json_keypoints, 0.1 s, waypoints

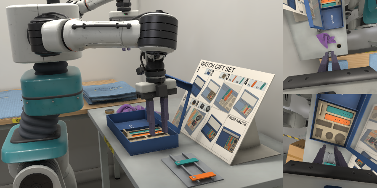R 368 -161 78, 1 -4 -100, 98 21 0, 36. L 370 329 313, 0 0 -100, -100 -8 0, 12. Base. Camera 84 -1127 447, 23 95 -23, 97 -24 -4
{"right": {"points": [366.6, -156.4, 198.2, 340.9, -166.7, 78.2, 395.4, -155.2, 78.4]}, "left": {"points": [369.3, 329.5, 432.7, 353.8, 328.1, 312.6, 385.4, 330.8, 312.7]}, "base": [0.0, 0.0, 0.000]}

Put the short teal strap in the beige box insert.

{"right": {"points": [381.5, -204.3, 194.5, 354.5, -197.3, 74.5, 406.2, -218.0, 74.5]}, "left": {"points": [370.3, 330.0, 432.6, 353.8, 327.1, 312.7, 385.5, 329.8, 312.5]}, "base": [0.0, 0.1, 0.000]}
